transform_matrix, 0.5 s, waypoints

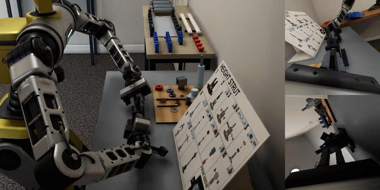R 322 -51 59, 1 100 -7, -26 -6 -96, 18. L 325 36 55, 11 -97 -20, -87 1 -50, 16. Base. Camera 308 -1038 669, 3 89 -46, 100 -3 0
right matrix: 0.965 -0.263 0.014 0.322 -0.032 -0.065 0.997 -0.051 -0.262 -0.963 -0.071 0.059; gripper: 0.018
left matrix: -0.490 -0.865 0.108 0.325 -0.227 0.007 -0.974 0.036 0.842 -0.501 -0.200 0.055; gripper: 0.016
base: 0.000 0.000 0.000

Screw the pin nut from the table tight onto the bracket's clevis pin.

right matrix: 0.997 -0.080 0.013 0.322 -0.019 -0.072 0.997 -0.052 -0.078 -0.994 -0.073 0.059; gripper: 0.033
left matrix: -0.385 -0.919 0.083 0.324 -0.229 0.008 -0.973 0.035 0.894 -0.393 -0.214 0.055; gripper: 0.000
